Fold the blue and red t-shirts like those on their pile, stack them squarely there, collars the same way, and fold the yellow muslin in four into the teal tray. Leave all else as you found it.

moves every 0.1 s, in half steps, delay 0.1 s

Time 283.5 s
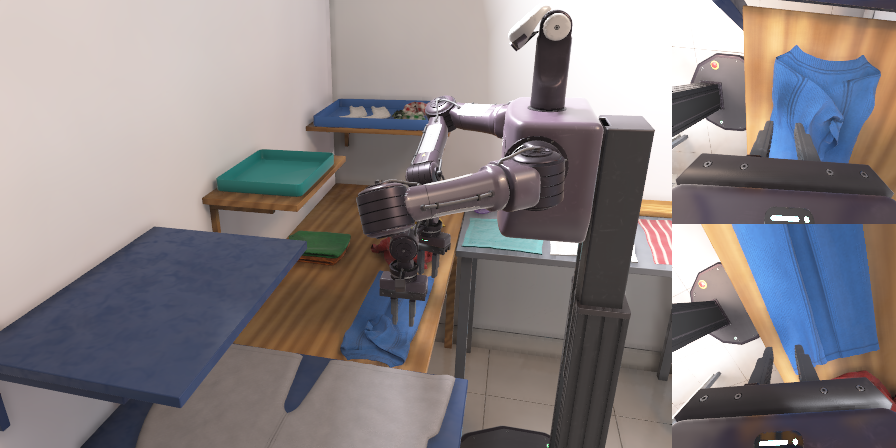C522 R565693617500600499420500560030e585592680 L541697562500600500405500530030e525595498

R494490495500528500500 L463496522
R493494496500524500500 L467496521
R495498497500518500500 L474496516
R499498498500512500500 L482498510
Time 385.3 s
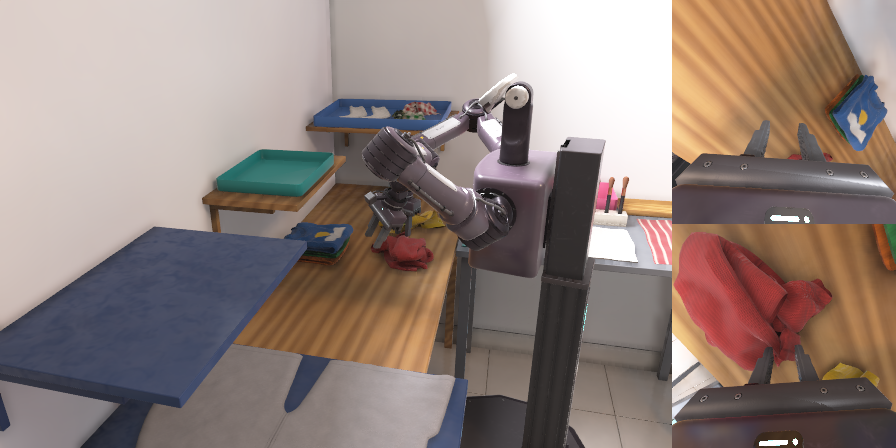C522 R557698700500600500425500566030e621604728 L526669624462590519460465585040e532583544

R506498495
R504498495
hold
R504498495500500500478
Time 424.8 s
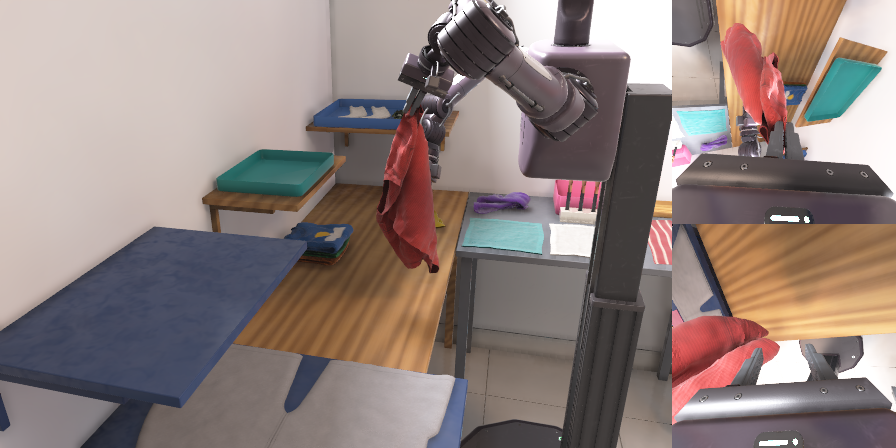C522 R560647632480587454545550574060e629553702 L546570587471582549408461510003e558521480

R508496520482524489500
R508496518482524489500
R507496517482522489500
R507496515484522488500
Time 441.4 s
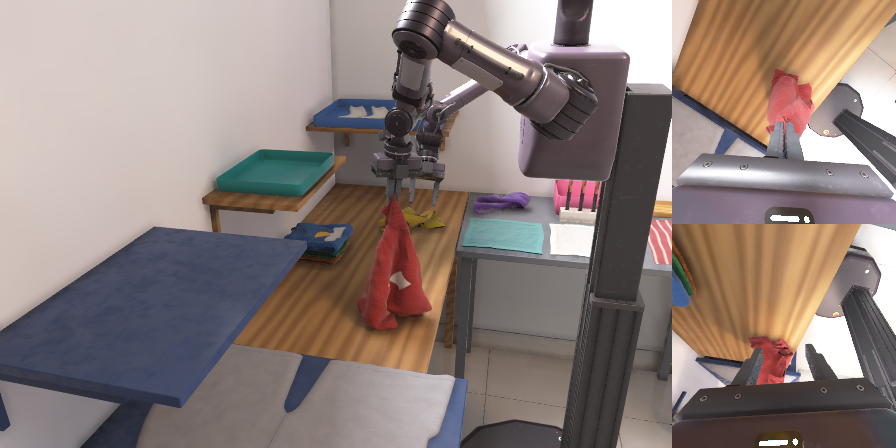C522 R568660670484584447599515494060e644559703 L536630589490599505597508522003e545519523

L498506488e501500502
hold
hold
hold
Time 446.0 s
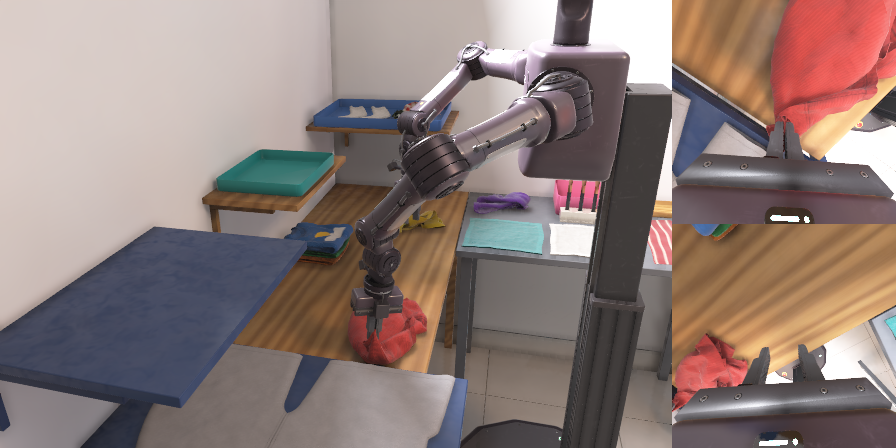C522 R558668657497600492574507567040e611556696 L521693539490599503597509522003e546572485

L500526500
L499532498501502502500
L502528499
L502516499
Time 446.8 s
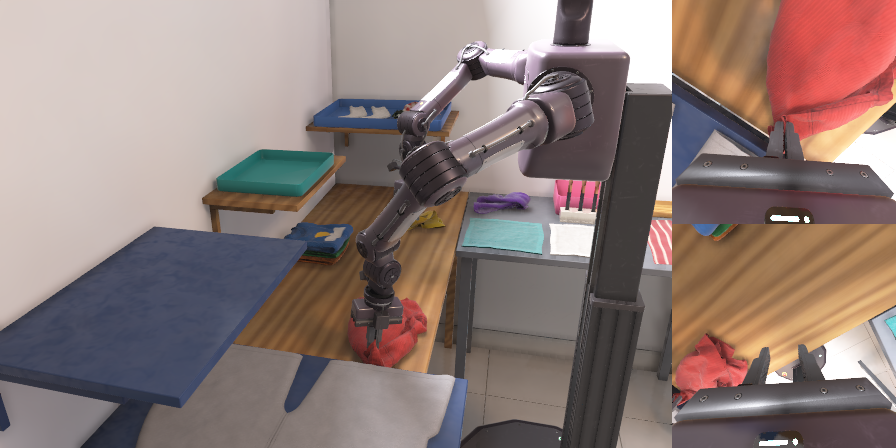C522 R558668657497600492574507567040e611556696 L520700539490599504597509521003e545576488

hold
hold
hold
hold
hold
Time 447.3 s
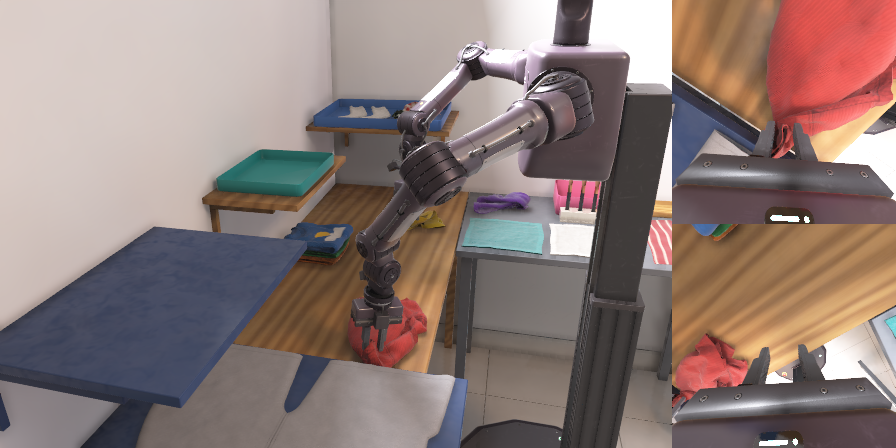C522 R558668657497600492574507567040e611556696 L520700539490599504597509521031e545576488

hold
hold
R500506492500502500488 L501492497
R497514482500506500500 L501484496
R491522471502510499500 L498474494
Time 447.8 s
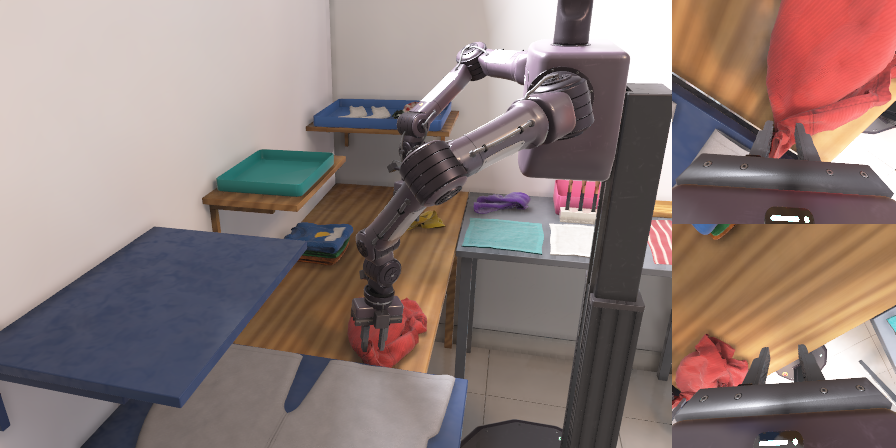C522 R557669656497600492575507566040e610557696 L520699539490599504597509521031e545575488

R488530462504514499500 L500468494
R485534452503516497500 L501464496
R482536449501518497500 L501462496499498498497
R481536447502518499500 L501464497499494498500
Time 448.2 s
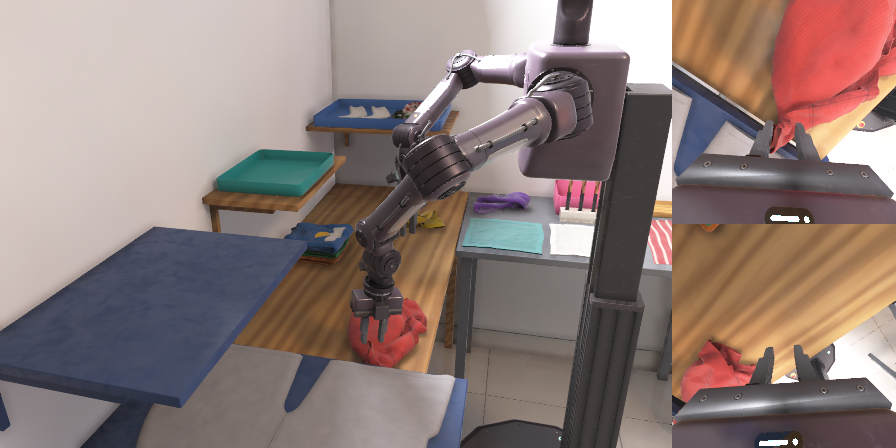C522 R553677645499600494583505556028e599563689 L520691538490599503597509522031e546571483

R484532448502516499500 L505470503500490500500
R483528447502514499500 L510472512501482497500
R483526447504514499500 L516476518505472494500
R481524445504512499500e457524449 L523478526505468496500
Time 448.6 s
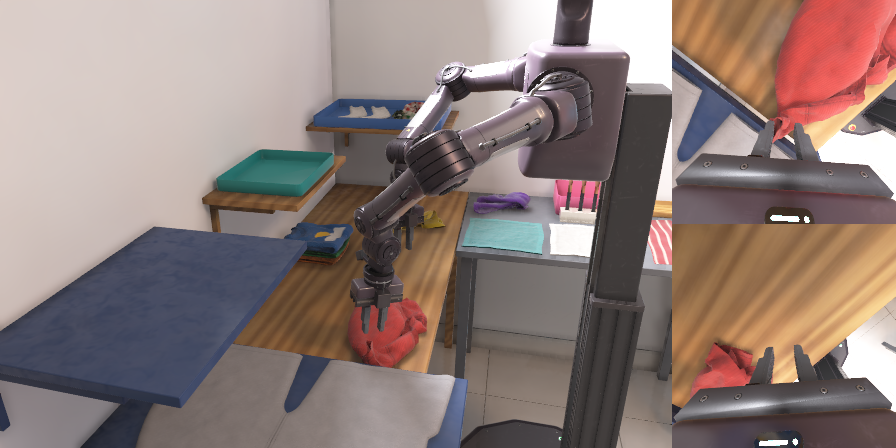C522 R549684635499600496588503547028e593569683 L521686539491600503594507532028e547569482

R481522445502512499500e461522449 L527478533505468496500
R481520447502512499500 L531480539505468494500
R482520449503512501500 L534482542505468494500
R486518454503512501500 L534486542505468496500
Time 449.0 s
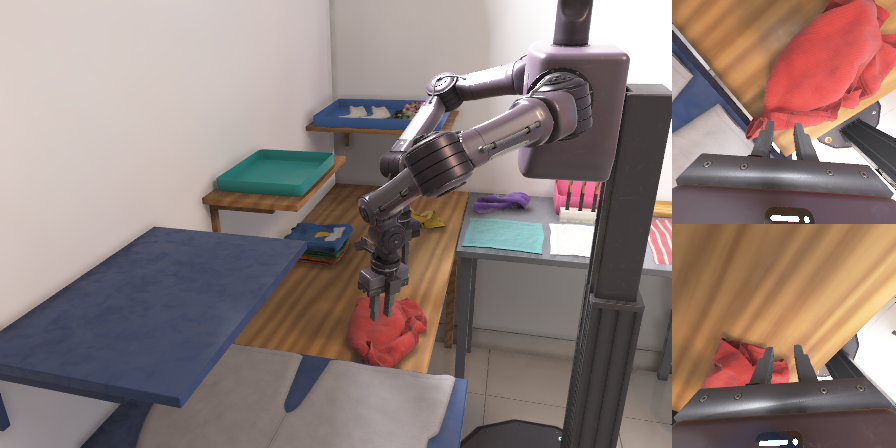C522 R545689623500600498592501539028e585574672 L527682546494600506584502555028e547570482

R488518462502512499500 L533488538505468496500
R490520469502510499500 L529492533505468494500
R492518473502510499500 L525496526503468495500e491504518
R493518477500508500500 L523498520500468494500
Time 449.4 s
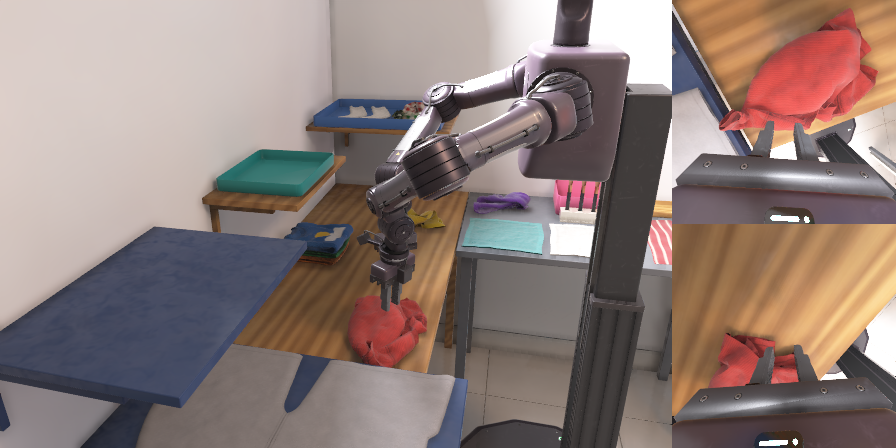C522 R542693615500600500595500531028e581580663 L533680554496600508568497573028e546572485

R492518482500506500500 L521498521500468494500
R495518485500506500500 L521500519500468494500
R498516486501506502500 L521502514498468492500
R499516490501506502500 L518504511498472492500
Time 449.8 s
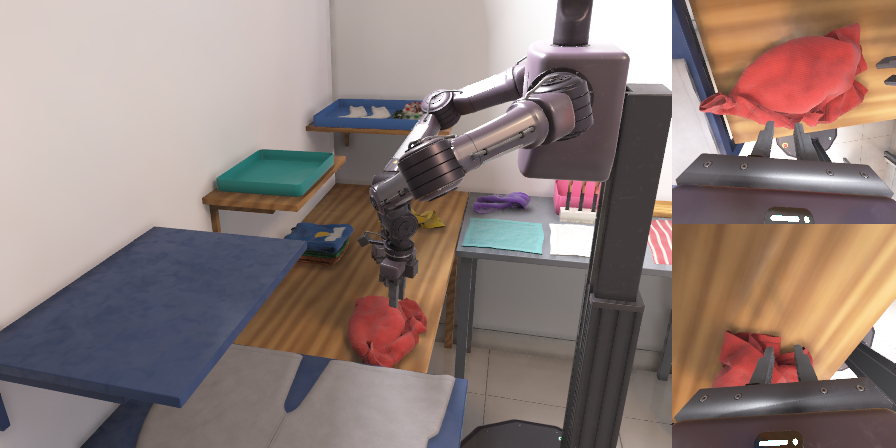C522 R540698611500600500597500525028e579583656 L537680558499600507548494588028e544574488

R500514494500506500500 L516502510498476494500
R499508498 L513502508499482496500
R502506499 L510502505499488498500
L505500503500494500500
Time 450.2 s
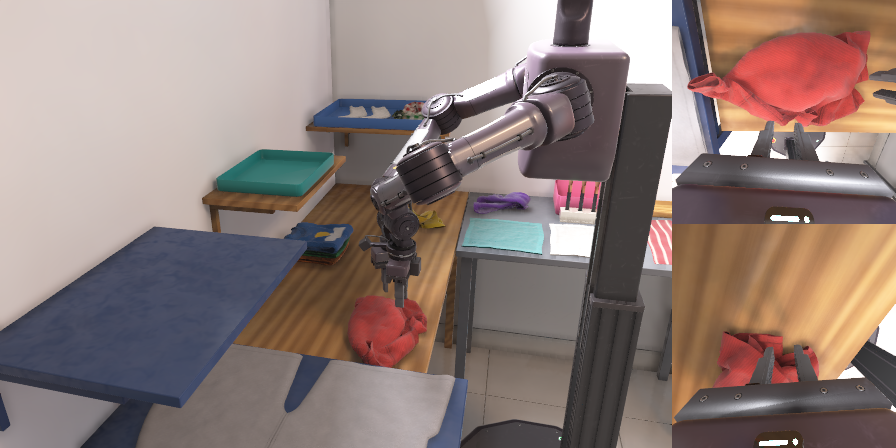C522 R539700609500600500597500522028e579586654 L540681560502600506532494594028e544576490

hold
hold
L503498501500500500500
hold
R503498503
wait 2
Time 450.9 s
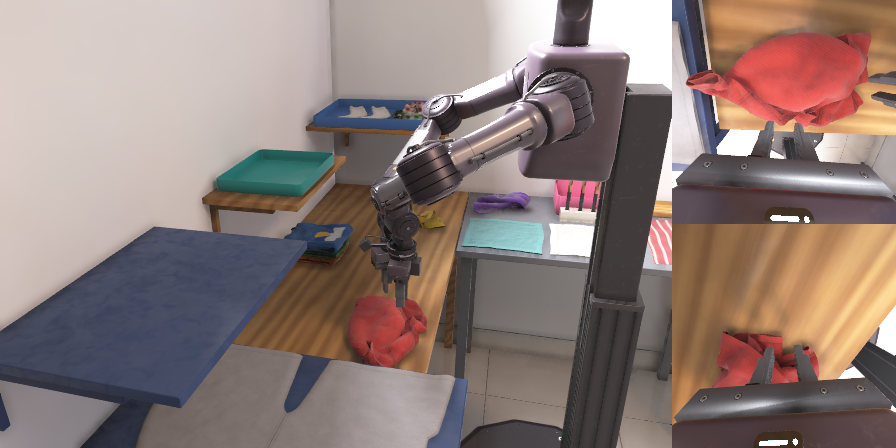C522 R539701609500600500597500522028e579586653 L540681560502600506530493595028e544576490

hold
R498502501500504500497
R495504497500506500497
R492508496498506501500
R489512497499508503500
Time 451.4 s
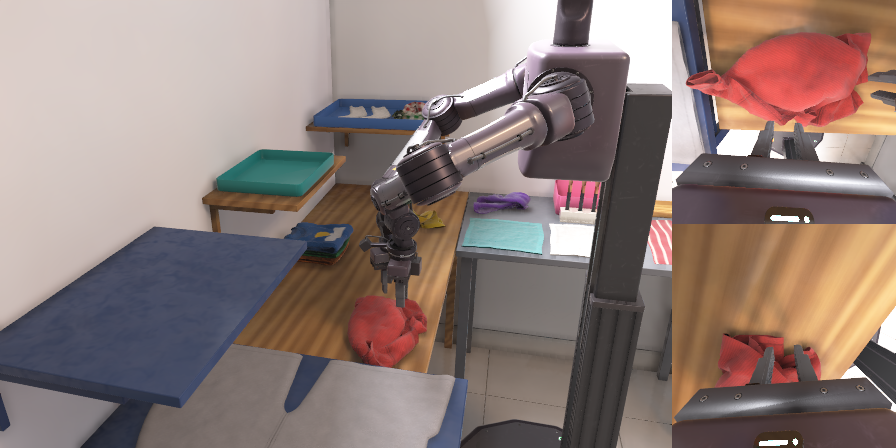C522 R538701609500600500598500520026e579587652 L540681560502600506530493595028e544576490

R491518499501510502500
R495520497500510500500
R497520499
R501516502500502500500
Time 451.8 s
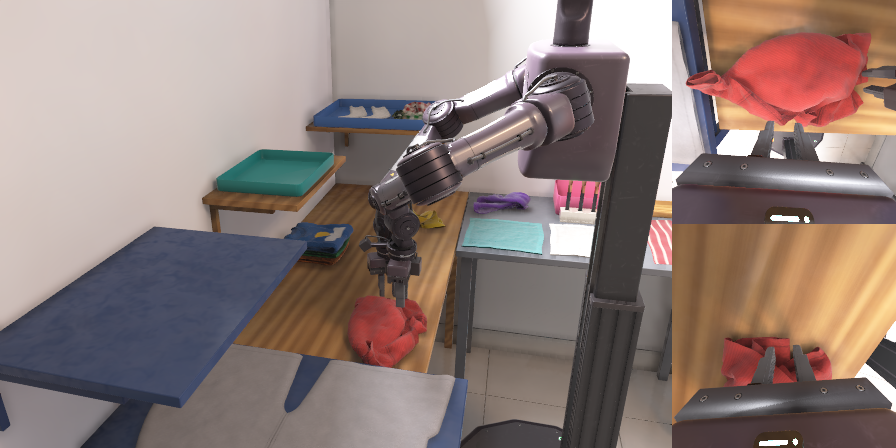C522 R536705608500600500599500513025e579590649 L540681560502600506530493595028e544576490

R503512501
R503508501
R503504501
hold
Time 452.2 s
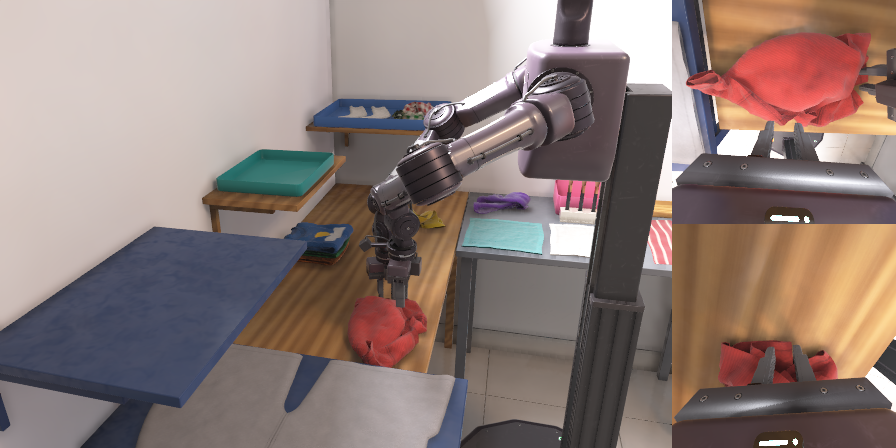C522 R536709608500600500599500513025e580592647 L540681560502600506530493595028e544576490

hold
hold
R504500501
hold
R503502501
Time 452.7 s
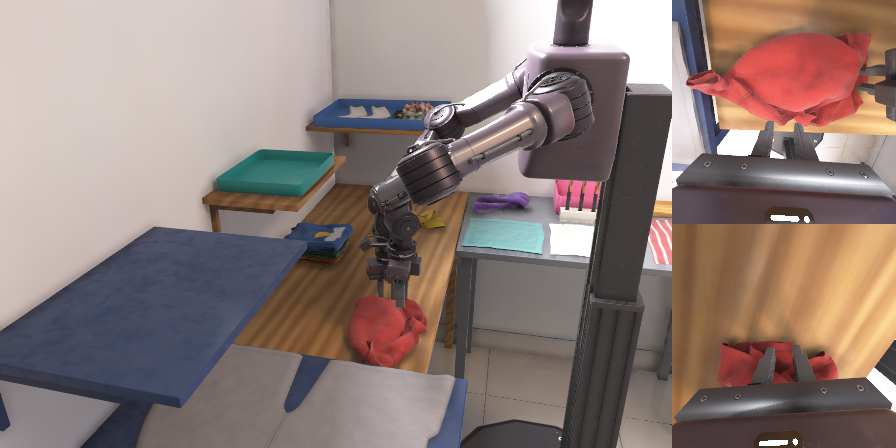C522 R536709608500600500599500513025e580592646 L540681560502600506530493595028e544576490

hold
hold
R503500501
hold
hold
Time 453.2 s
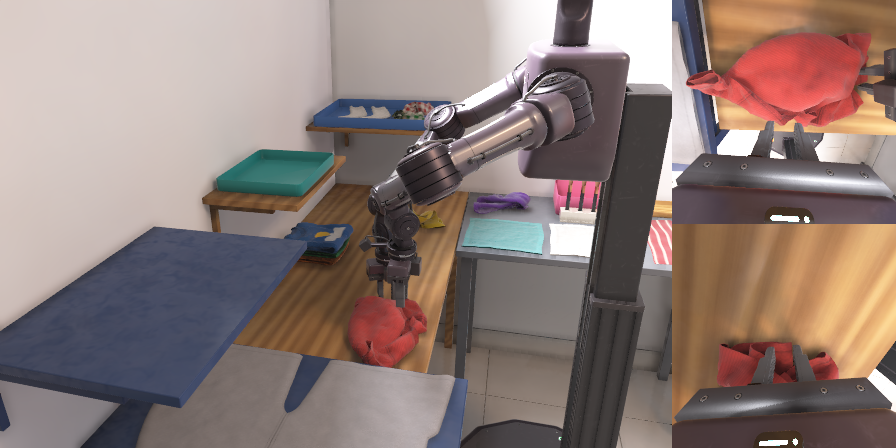C522 R536709608500600500599500513025e580593646 L540681560502600506530493595028e544576490

R501500502500500500490
R498500501
R498500501
R500500500
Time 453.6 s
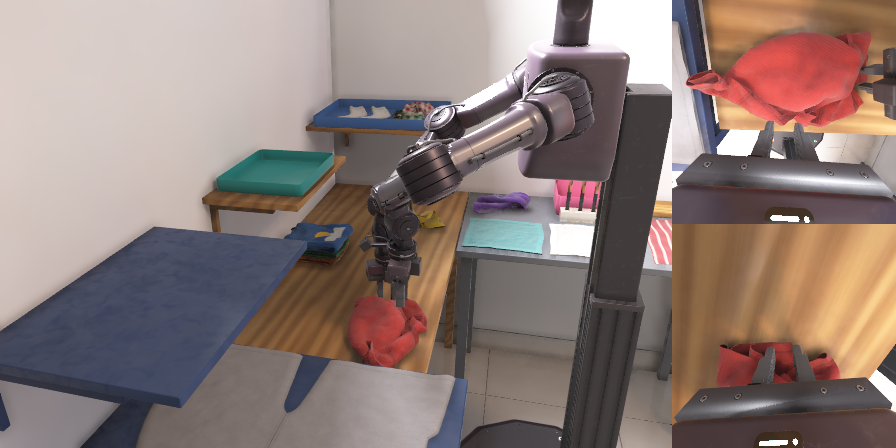C522 R535710608500600500599500513025e580593645 L540681560502600506530493595028e544576490

R500500500501500502490
R496500501501500502492
R496500501500500500494
hold
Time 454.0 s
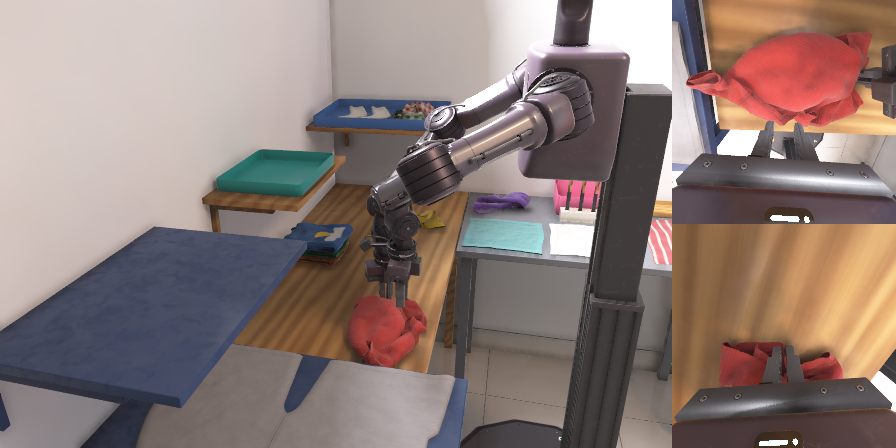C522 R534710608499600500599501513005e580593644 L540681560502600506530493595028e544576490

R501502502
hold
R503500501
hold
hold
